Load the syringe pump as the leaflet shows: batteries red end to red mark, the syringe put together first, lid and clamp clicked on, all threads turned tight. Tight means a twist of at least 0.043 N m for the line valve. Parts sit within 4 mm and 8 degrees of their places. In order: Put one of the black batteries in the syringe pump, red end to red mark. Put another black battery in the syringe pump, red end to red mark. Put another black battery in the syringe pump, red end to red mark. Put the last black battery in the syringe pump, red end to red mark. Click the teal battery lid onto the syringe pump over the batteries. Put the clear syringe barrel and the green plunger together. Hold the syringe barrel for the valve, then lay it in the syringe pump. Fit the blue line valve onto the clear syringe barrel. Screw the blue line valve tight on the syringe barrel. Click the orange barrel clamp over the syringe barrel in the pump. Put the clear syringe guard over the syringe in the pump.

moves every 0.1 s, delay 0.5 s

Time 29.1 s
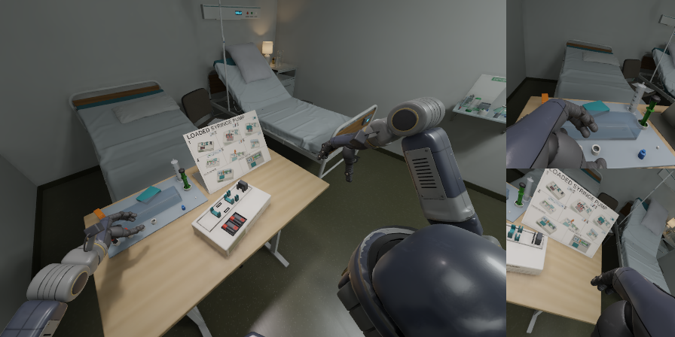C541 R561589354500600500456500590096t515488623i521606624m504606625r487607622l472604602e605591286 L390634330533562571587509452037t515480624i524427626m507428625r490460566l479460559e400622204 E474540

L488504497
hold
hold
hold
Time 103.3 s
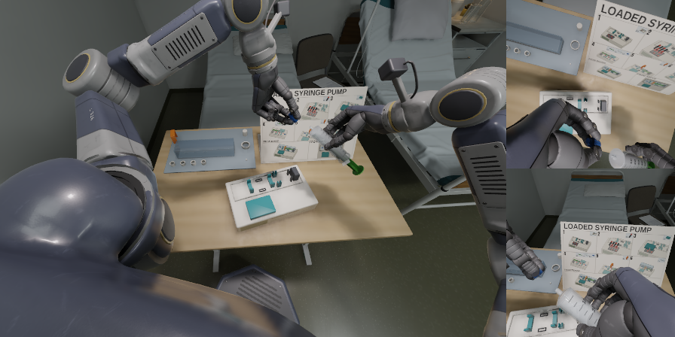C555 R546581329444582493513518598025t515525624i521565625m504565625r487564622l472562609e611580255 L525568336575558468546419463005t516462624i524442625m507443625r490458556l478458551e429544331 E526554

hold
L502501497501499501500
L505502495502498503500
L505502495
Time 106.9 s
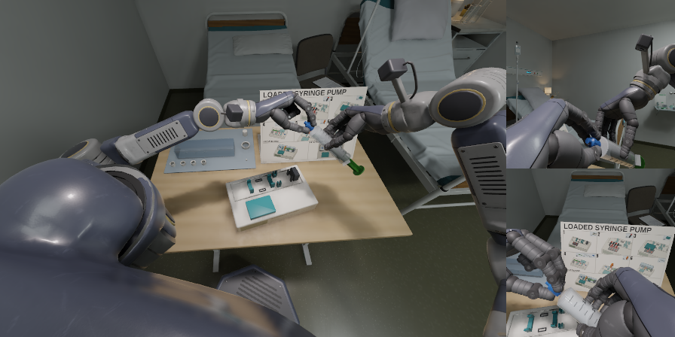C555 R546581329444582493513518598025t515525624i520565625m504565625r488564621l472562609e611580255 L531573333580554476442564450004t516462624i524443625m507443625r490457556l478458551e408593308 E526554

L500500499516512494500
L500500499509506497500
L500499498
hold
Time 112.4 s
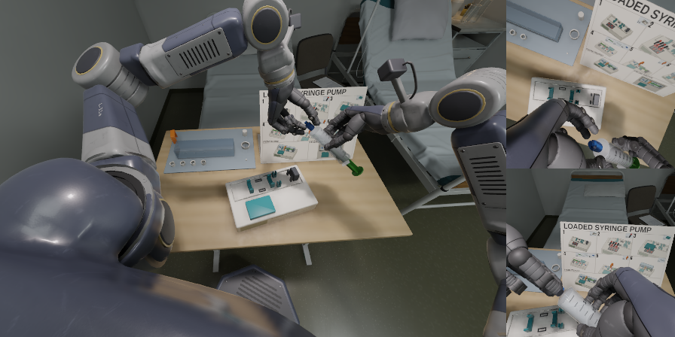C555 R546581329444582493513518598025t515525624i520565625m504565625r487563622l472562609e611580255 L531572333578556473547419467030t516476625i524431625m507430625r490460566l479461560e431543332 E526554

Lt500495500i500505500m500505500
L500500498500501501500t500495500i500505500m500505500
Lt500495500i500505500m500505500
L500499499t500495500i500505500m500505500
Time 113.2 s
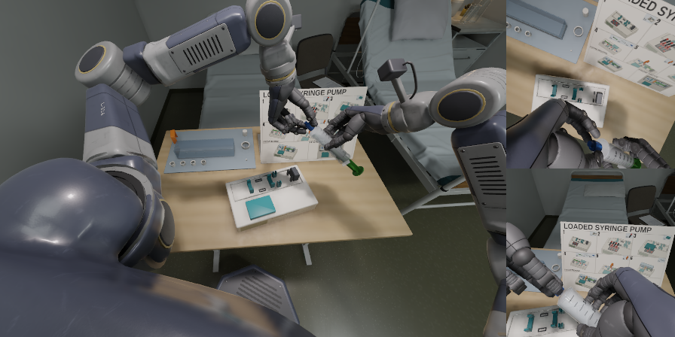C555 R546581329444582493513518598025t515525624i520565625m504565625r487563622l472562609e611580255 L531573333577557472548419467013t515467625i524440626m507439625r490460566l479461560e432543332 E526554

L500499498500501500500t501492498i499503499m500501499r500500499
L500499498505505498500t502483495i498505497m499503497r500500497l500500498e497500499
L500500499512509495500t502477492i498509496m499507495l501500497
L499500499519514493500t502478492i497511495m499509495r500500497
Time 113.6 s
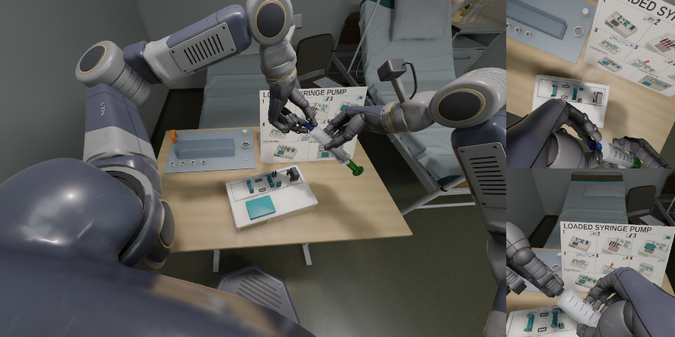C555 R546581329444582493513518598025t515525624i520565625m504565625r487563622l472562609e611580255 L531573333577557472548419467009t514468625i525446626m507444626r490460566l479461560e432543332 E526554

L499499499525518491500t502480493r500500497l501499497e482511495
L499499499527520490500r500500497
L499499499527520489500r500500497l500500498e479519492
L500499499527520489500r500500497l500500498
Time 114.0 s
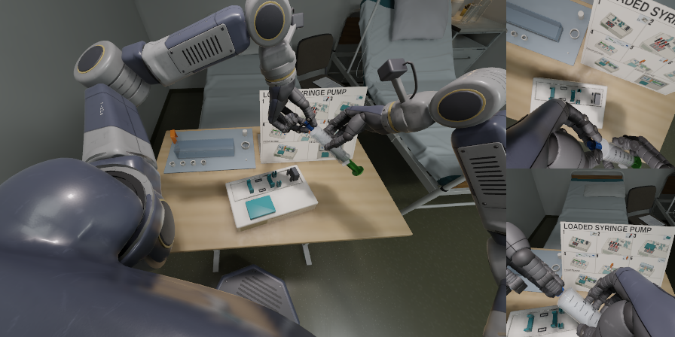C555 R546581329444582493513518598025t515525624i520565625m504565625r487563622l472562609e611580255 L531573333577557471542421457005t515465624i524446626m506445625r490460564l479461558e430544332 E526554

L500499499528520489500e479525489
L500500499528520489500r500499498l500499498
L499500499527520490500
L499499499527520490500e482534484
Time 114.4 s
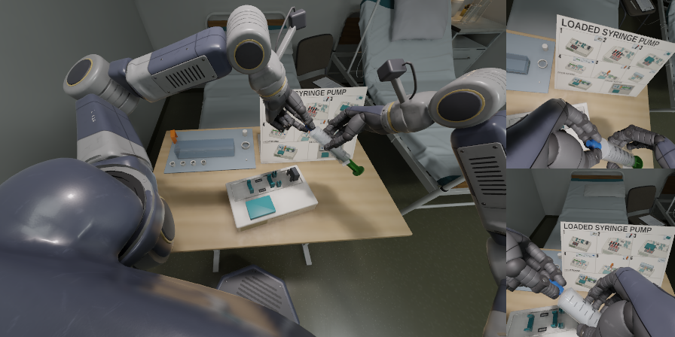C555 R545582329444582493513518598025t515525624i520565625m504565625r487563622l472562609e611580255 L531573333577557471514441421005t515465624i523446626m506445624r490460561l479460555e421550329 E526554

L500499499527520489500t502480493r500499498l500499499
L500499499527520489500e485532481
L500500498527520490500
L500500498526519491500t501480493r499498499l500500499
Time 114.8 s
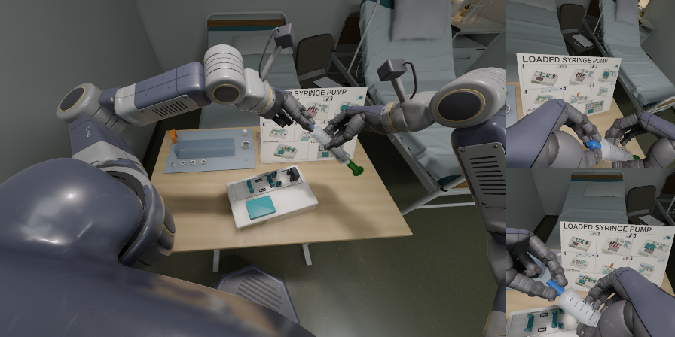C555 R546581329444582493513518598025t515525624i520565625m504565625r487563622l472562609e611580255 L532572333577557471480478404005t515465624i523446626m506445624r490460558l478459552e412563323 E526554

L500500499524518491500
L500499500524517491500e514546489
L500499499524517491500e529561488
L500499498525518491500e538558489
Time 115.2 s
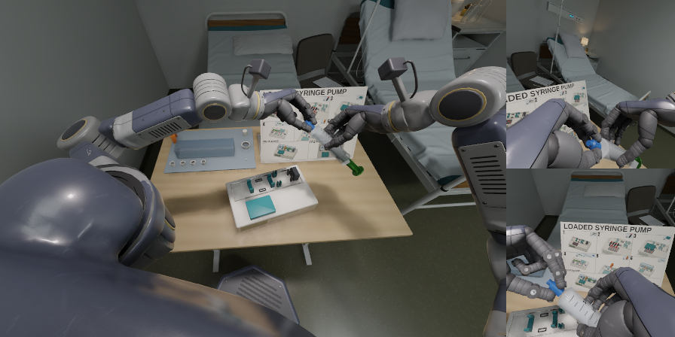C555 R546581329444582493513518598025t515525624i520565625m504565625r487563622l472562609e611580256 L532573333577557471449526418005t515465624i523446626m506445624r490459556l478458551e406576316 E526554

L500500498527520490500
L500500498528521490500
L500500498528520490500
L499499498526519490500
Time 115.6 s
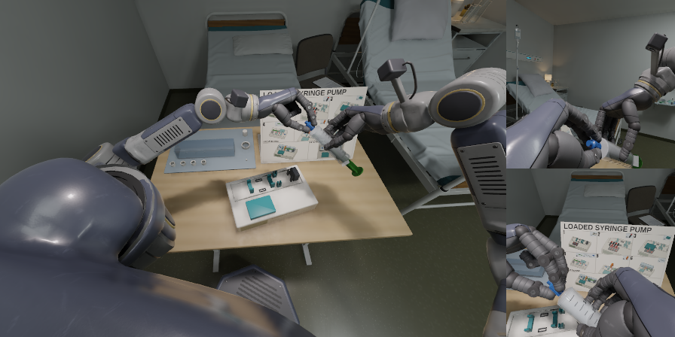C555 R546581329444582493513518598025t515525624i520565625m504565625r487563622l472562609e611580256 L532572333577557471438555443005t514465624i523446626m506445625r490457556l478458551e412595310 E526554

L499499499521515492500e516497512
Rt500527491m500492497r501495498 L500499499514510494500
L500499498507505497500
L499499498
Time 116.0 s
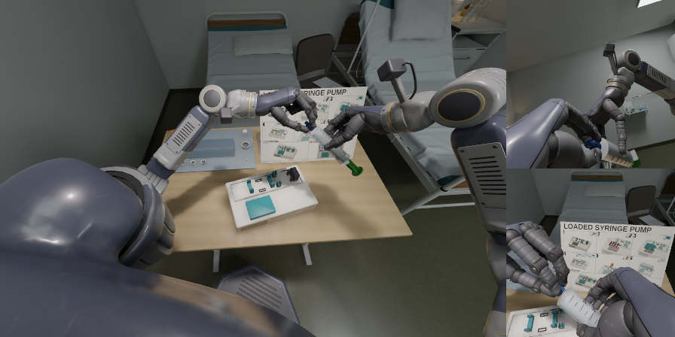C555 R546581329444582493513518598025t515525624i520565625m504565625r487563622l472562609e611580255 L532572333577557471439579496005t514465624i523446625m506445625r490457556l478458551e426608310 E526554

hold
Rm501492497r500496499
Lt501484494i498509496m500506497
Lt500494498i499503499m500502499
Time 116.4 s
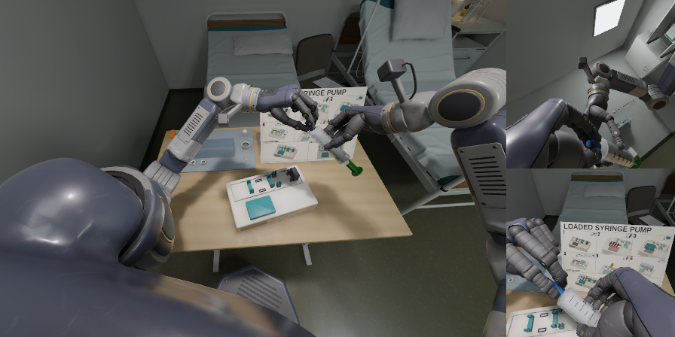C555 R546582329444582493513518598025t515525624i520565625m504565625r488563622l472562609e611580255 L532572333577557471446582517004t514465624i523446625m506445625r490457556l478458551e431607313 E526554

Lt500501500i500499500m500499500
Lt500502500i500498500m500498500
Lt500503500i500497500m500497500
Lt500504500i500496500m500496500
Lt500510500i500487500m500489500r500501502l500501501
Lt501507500i500489500r500502506l501502505
Lr500501505l501501504
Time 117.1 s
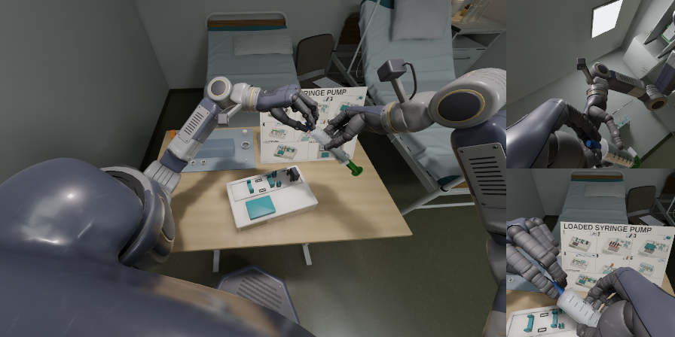C555 R546582329444582493513518598025t515525624i520565625m504565625r488563622l472562609e611580255 L532572333577557471446582517008t514466625i524444626m506443625r490457556l478458551e431607313 E526554

Lr500501503l501501503
Lr501502504l501502503
hold
Lr500501503l501501502
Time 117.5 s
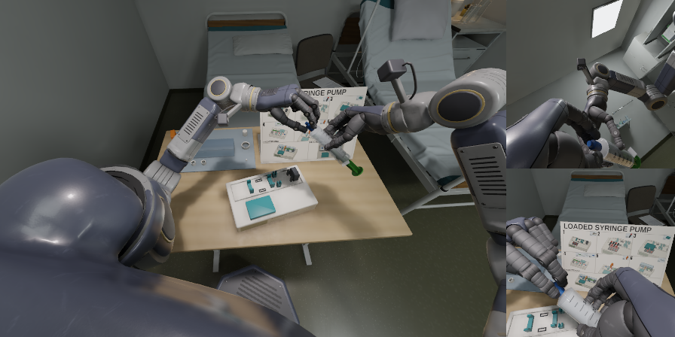C555 R546582329444582493513518598025t514525624i520565625m504565625r488563622l472562609e611580255 L532572333577557471446582517027t514475625i524433626m506433625r490458558l478460552e431607313 E526554

Ll500500501
Lr500499501
Lr500499501l500499501
L500500499499499501500r500499501
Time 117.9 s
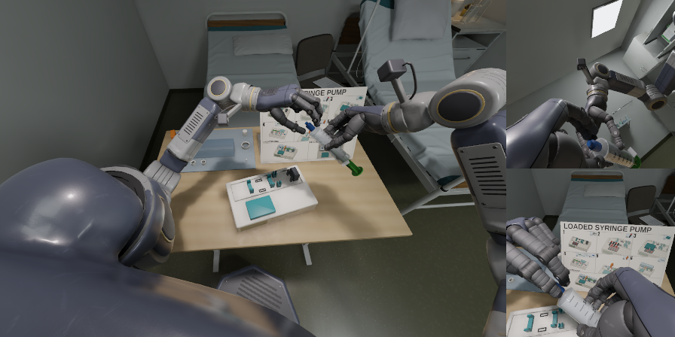C555 R546582329444582493513518598025t514525624i520565625m504565625r488563622l472562609e611580255 L532572333577557471446582517030t515476624i524431626m506431625r490460563l479462557e431607313 E526554

L500500499494495503500l500499501
L500499499487490505500
L499499499478483508500e480500489
L499499499470478511500
L499499499470478511500e466480496
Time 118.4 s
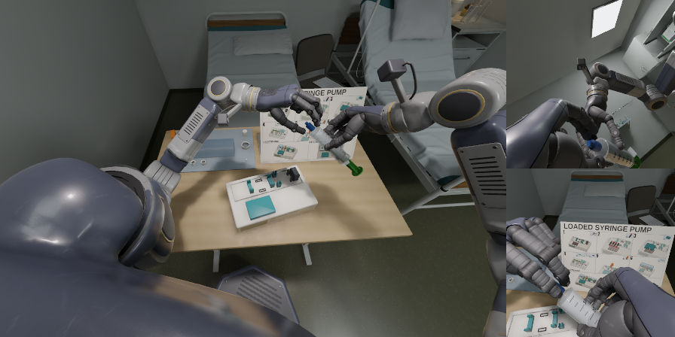C555 R546582329444582493513518598025t514525624i520565625m504565625r488563622l472562609e611580255 L532573333577557471445582516030t515476624i524431626m506431625r490460566l479461559e431607313 E526554

L499499498472480510500
L499499499474481510500e469458508
L500499499475481509500
L500500498476482509500e486463511
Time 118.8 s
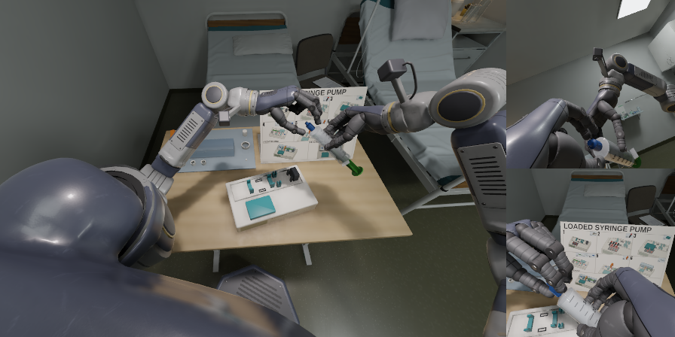C555 R546581329444582493513518598025t514525624i520565625m504565625r488563622l472562609e611580255 L532572333577557471436574477030t515476624i524431626m506431625r490460566l479461559e422606309 E526554

L500499497475482510500e505486513
L501499499472480511500e520499518
L500499500471478510500
L500499500476481508500
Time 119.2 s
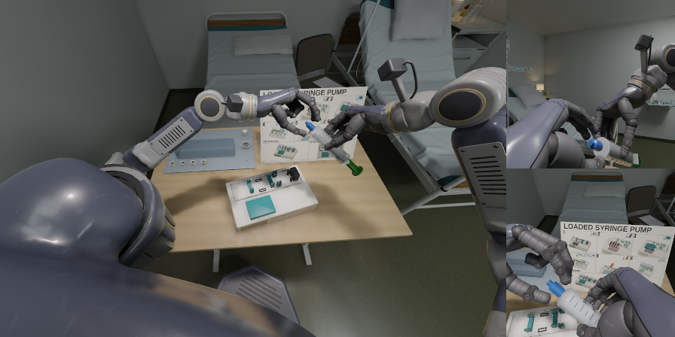C555 R546581329444582493513518598025t514525624i520565625m504565625r488563622l472562609e611580255 L532572334577557471441547435030t515476624i524431626m506431625r490460566l479461559e409590311 E526554

L500499499483487506500
L500499499491493504500
hold
L500499498500500500500
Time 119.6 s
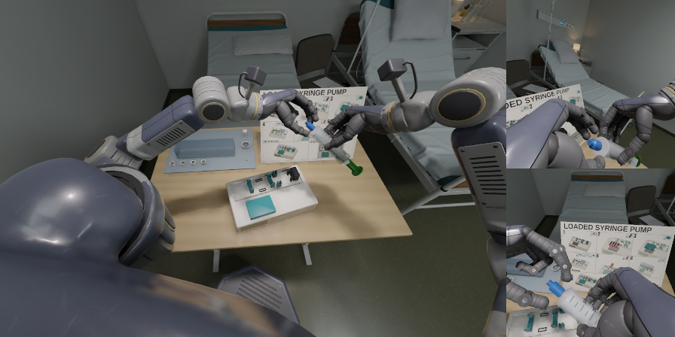C555 R546581329444582493513518598025t514525624i520565625m504565625r488563622l472562609e611580255 L531572333577557471463503407030t515476624i524431626m506431625r490460566l479461559e413584318 E526554

hold
Lt500495500i500506500m500504501
L500500499
Lt500495500i500506500m500505500
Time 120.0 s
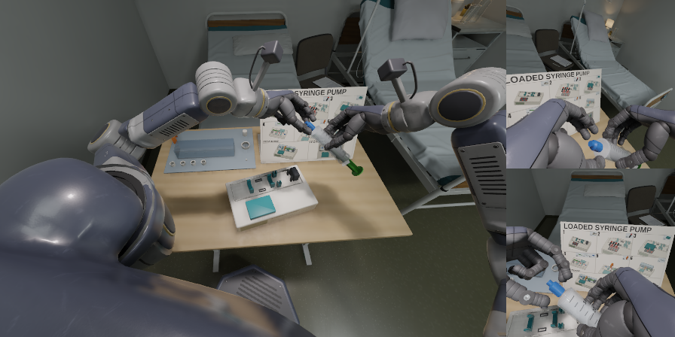C555 R546581329444582493513518598025t514525624i520565625m504565625r488563622l472562609e611580255 L532572333577557471472490405030t515476624i524431626m506431625r490460566l479461559e416579322 E526554

Lt500495500i500507500m500506500
Lt500496500i500506500m500506500
Lt500495500i500507500m500506500
Lt500495500i500507500m500506500
Lt500500499i500507500m500506500
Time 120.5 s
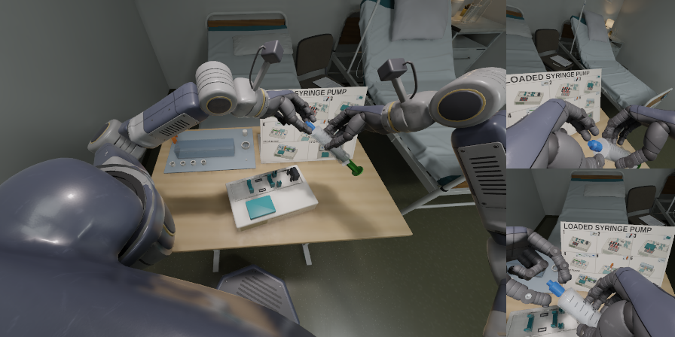C555 R546581329444582493513518598025t514525624i520565625m504565625r488563622l472562609e611580255 L532572333577557471472490405022t515472624i524436626m506435626r490460566l479461559e416579322 E526554

Li500502499m500506500
L501500498t501492498i499506498m500502498
Rt502527492i501486496r500495498 Lt502483496i498507497m500504497r500500498l500500498
Lt502479494i498509497m500505496r500500497l501500497
